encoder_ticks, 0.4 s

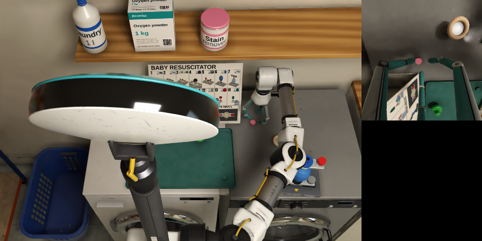R joints 80 36 -65 41 -110 95 31, 708 -357 74, -1 0 -100, -88 48 1, 42, tips 0 -28 200, 24 13 200, -23 13 200. Torso joints 365. Base. Camera -262 -110 1564, 54 6 -84, 4 -100 -4
2962,2458,1305,2519,801,3131,2404,42,0,-28,200,24,13,200,-23,13,200,365,0,0,2048

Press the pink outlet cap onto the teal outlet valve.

2940,2424,1299,2465,791,3080,2388,42,0,-28,200,23,13,200,-23,13,200,365,0,0,2048
